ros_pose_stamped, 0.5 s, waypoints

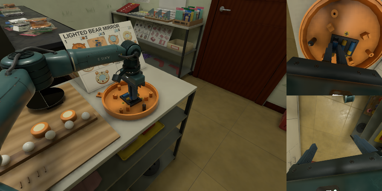R 341 -338 208, 0 0 -100, 0 100 0, 110. L 565 214 50, 0 0 -100, 53 84 0, 13. Base. Head 17 39. Camera 111 25 448, 74 23 -63, 30 -96 0
right_pose: {position: {x: 0.3412, y: -0.3381, z: 0.2076}, orientation: {x: 0.000, y: 1.000, z: 0.000, w: 0.000}}
right_gripper: {position: 0.1100}
left_pose: {position: {x: 0.5649, y: 0.2139, z: 0.0497}, orientation: {x: -0.279, y: -0.960, z: 0.001, w: 0.002}}
left_gripper: {position: 0.0131}
base: {forward: 0.0000, left: 0.0000, turn_left: 0.000}
head: {pan: 0.301, tilt: 0.682}

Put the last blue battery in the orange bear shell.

right_pose: {position: {x: 0.3412, y: -0.3381, z: 0.2075}, orientation: {x: 0.000, y: 1.000, z: 0.000, w: 0.000}}
left_pose: {position: {x: 0.5644, y: 0.2165, z: 0.0402}, orientation: {x: -0.278, y: -0.961, z: 0.001, w: 0.002}}
left_gripper: {position: 0.0074}
head: {pan: 0.299, tilt: 0.682}
